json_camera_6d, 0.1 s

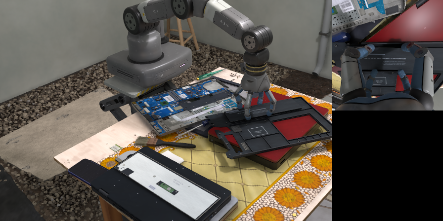R 272 -5 1193, 8 85 52, 84 22 -49, 78, tips 0 -45 123, 47 0 123, 0 46 123, -46 0 123. Camera 1410, -7 -85 -52
{"arm": {"position": [0.272, -0.005, 1.193], "rotation": [0.533, -0.475, 0.701, 0.842, 0.216, -0.494], "gripper": 0.078, "thumb": [0.000, -0.045, 0.123], "index": [0.047, 0.000, 0.123], "middle": [0.000, 0.046, 0.123], "ring": [-0.046, 0.000, 0.123]}}

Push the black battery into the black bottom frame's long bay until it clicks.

{"arm": {"position": [0.272, -0.003, 1.195], "rotation": [0.533, -0.474, 0.700, 0.842, 0.221, -0.492], "gripper": 0.063, "thumb": [0.000, -0.028, 0.120], "index": [0.016, 0.000, 0.116], "middle": [0.000, 0.016, 0.116], "ring": [-0.017, 0.000, 0.116]}}
